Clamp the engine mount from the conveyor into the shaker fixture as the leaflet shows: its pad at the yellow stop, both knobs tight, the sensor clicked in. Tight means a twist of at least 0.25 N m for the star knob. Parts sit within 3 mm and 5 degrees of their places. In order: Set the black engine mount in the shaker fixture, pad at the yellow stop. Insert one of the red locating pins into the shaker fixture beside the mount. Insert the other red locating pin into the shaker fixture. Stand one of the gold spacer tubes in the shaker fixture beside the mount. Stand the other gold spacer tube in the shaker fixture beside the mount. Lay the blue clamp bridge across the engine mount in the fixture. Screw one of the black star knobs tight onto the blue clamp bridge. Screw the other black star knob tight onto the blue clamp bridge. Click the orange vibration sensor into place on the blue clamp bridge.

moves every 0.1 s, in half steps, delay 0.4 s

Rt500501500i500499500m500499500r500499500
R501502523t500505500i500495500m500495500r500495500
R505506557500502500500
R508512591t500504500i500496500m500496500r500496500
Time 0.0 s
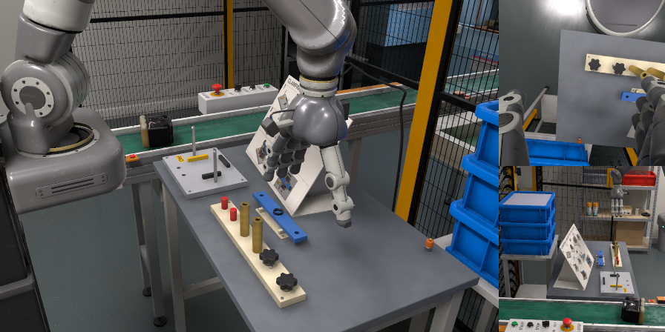C527 R529602423500600500452500588152t500408676i530590678m500590678r470590678e452474443

R510516614500502500500t500503500i500496500m500496500r500496500
R510516624500504500500i500499500m500499500r500499500
R510516627500504500500t500505502i500498501m500498501r500498501
R507516627t500502499i500499499m500499499r500499499
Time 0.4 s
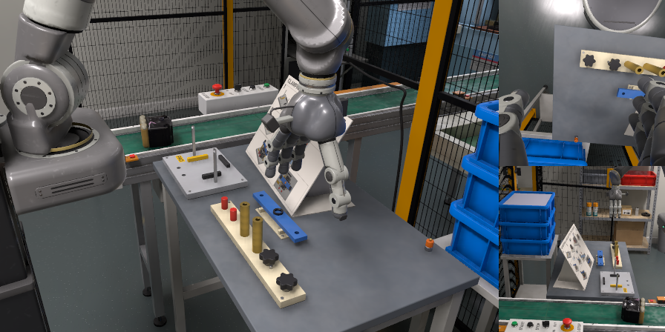C527 R529603431500600500453500588149t500412676i530585678m500585678r470585678e452474444

R506514628502502499500t500506502i500497501m500497501r500497501
R499514626502504499500t500515503i500492502m500492502r500492502
R493516626t500502500i500499500m500499500r500499500
R488516625502502499500t500506501i500497500m500497500r500497500
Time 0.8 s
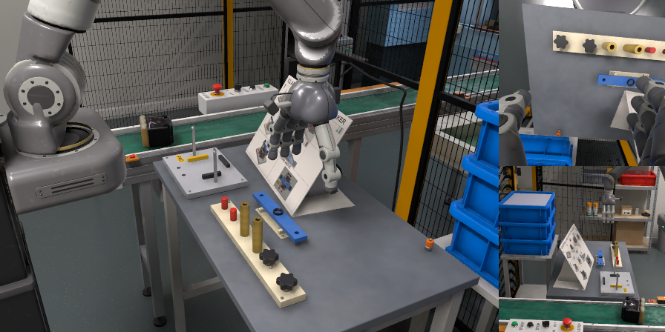C527 R531607459500600499455500589143t500416677i530582679m500582679r470582679e454476452

R482514625502504499500t500491497i500504498m500504498r500504498
R473512624501504502500e501516555
R468512621i500504499m500504499r500504499
R461514619502502499500
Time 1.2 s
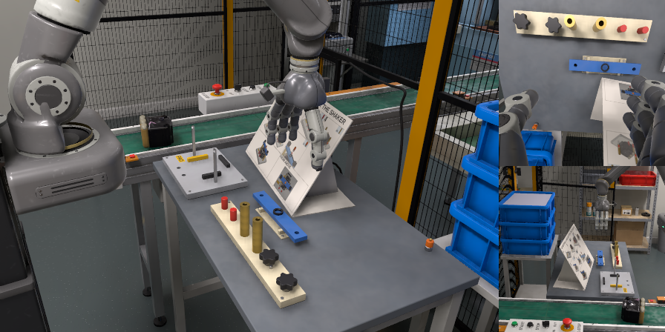C527 R530610487500600499457501590130t500424679i530578680m500578680r470578680e457479463

R457512618502504499500
R453510616
R448512617500502500500
R444512615502504499500
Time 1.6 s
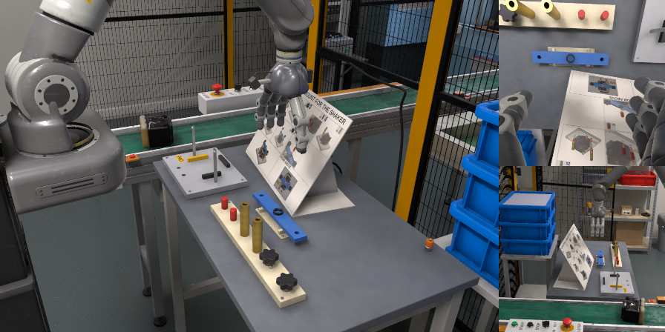C527 R524613515500600499460500592141t500417676i530581678m500581678r470581678e458482475

R439512612
R436512606501502502500e475524556
R432512605501504502500e472524556
R425512603
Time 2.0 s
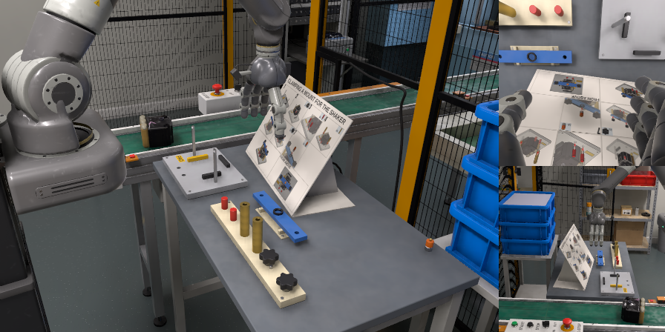C527 R513616542500600499463501593142t500416676i530582678m500582678r470582678e455487487

R420512597502502499500
R415512594502504499500
R412514591
R408514586503502500500
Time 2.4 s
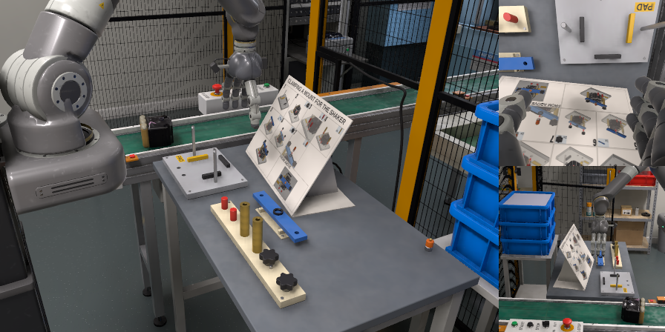C527 R498619566500600499465501594142t500416676i530582678m500582678r470582678e450492500

R404512582503504500500
R401512579
R400514577500502500500
R402514576500504500500
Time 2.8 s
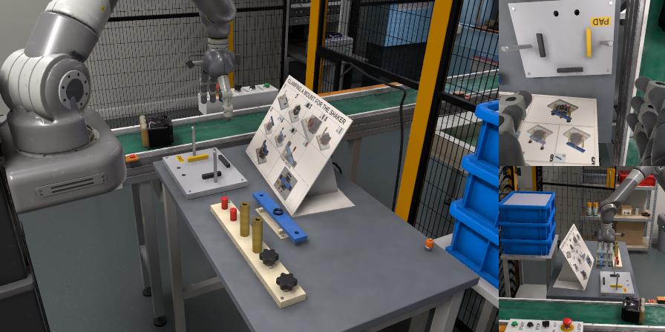C527 R478622586500600499467501595142t500416676i530582678m500582678r470582678e443498511

R400512577e448546543
R400512577503502500500e446550542
R399514578503504500500
R403514574
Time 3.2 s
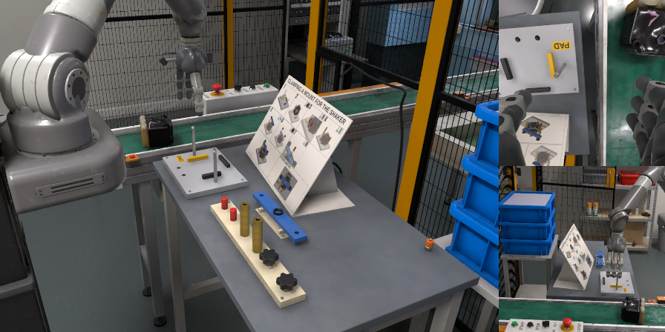C527 R456625604500600499470501595142t500416676i530582678m500582678r470582678e433506521

R409512569501502502500
R428510555
R455506537
R479502518503502500500
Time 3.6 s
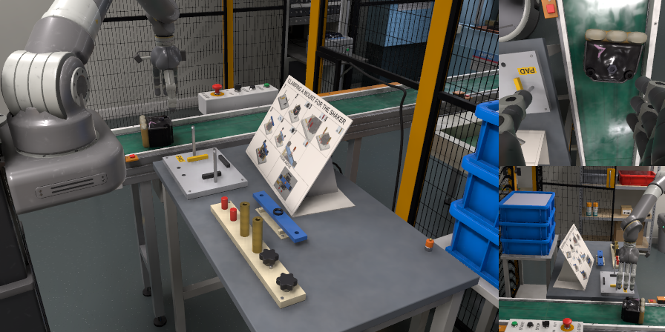C527 R433628621500600500473501596142t500416676i530582678m500582678r470582678e422518530

R494500505
hold
hold
hold
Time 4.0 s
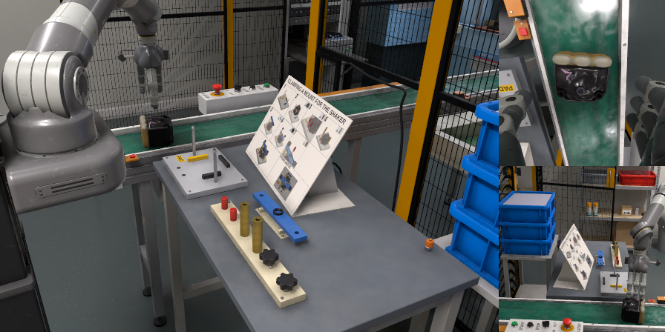C527 R419630632500600500474500597142t500416676i530582678m500582678r470582678e414532537

hold
R503526497
R507554496
R507568496
R506568498500500500500
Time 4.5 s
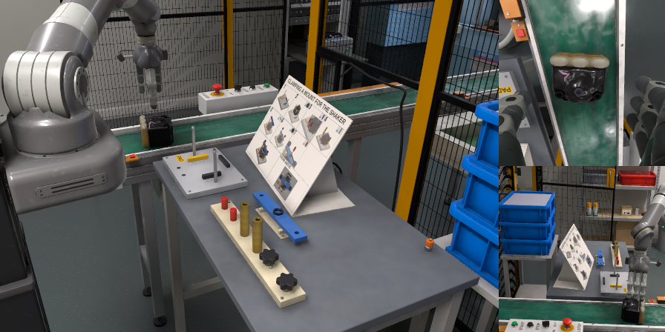C527 R418630632500600500475500597142t500416676i530582678m500582678r470582678e414533537

R503572497
R502574499
R503562500
R502544499
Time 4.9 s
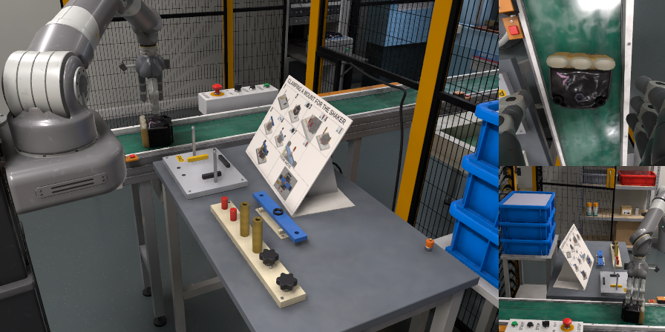C527 R420640632500600500475500597142t500416676i530582678m500582678r470582678e414537538

R500520500
hold
hold
hold
